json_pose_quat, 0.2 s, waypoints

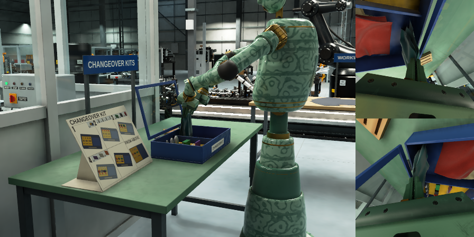R 487 100 172, 40 37 -84, -92 9 -39, 2. L 498 190 171, 32 -44 -84, 91 -10 39, 2. Base. Camera -100 2101 504, 31 -93 -17, -95 -32 -1
{"right": {"position": [0.487, 0.100, 0.172], "rotation": [0.283, -0.675, 0.682, -0.008], "gripper": 0.002}, "left": {"position": [0.498, 0.190, 0.171], "rotation": [0.280, 0.741, 0.610, -0.018], "gripper": 0.002}, "base": [0.000, 0.000, 0.000]}

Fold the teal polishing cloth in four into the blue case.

{"right": {"position": [0.470, 0.102, 0.165], "rotation": [0.295, -0.675, 0.676, -0.024], "gripper": 0.000}, "left": {"position": [0.482, 0.192, 0.163], "rotation": [0.293, 0.741, 0.604, -0.004], "gripper": 0.000}}
